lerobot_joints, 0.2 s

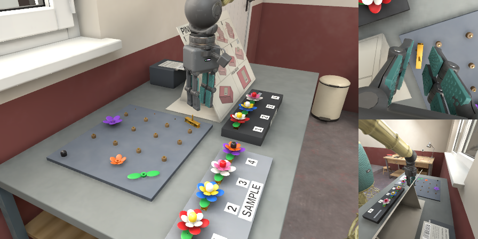R joints 138 33 37 117 -59 -57 -72, 644 -158 93, -1 0 -100, 79 62 0, 27. Torso joints 525. Base. Camera 594 529 404, 13 -87 -48, -99 -16 1
{"j1.pos": 138.5, "j2.pos": 32.9, "j3.pos": 37.1, "j4.pos": 117.4, "j5.pos": -58.8, "j6.pos": -57.3, "j7.pos": -72.2, "grip.pos": 24, "t1.pos": 524.8, "forward.pos": 0.0, "left.pos": 0.0, "turn_left.pos": 0.0}

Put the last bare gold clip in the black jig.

{"j1.pos": 135.7, "j2.pos": 33.3, "j3.pos": 37.5, "j4.pos": 116.4, "j5.pos": -61.4, "j6.pos": -56.6, "j7.pos": -80.0, "grip.pos": 24, "t1.pos": 525.2, "forward.pos": 0.0, "left.pos": 0.0, "turn_left.pos": 0.0}
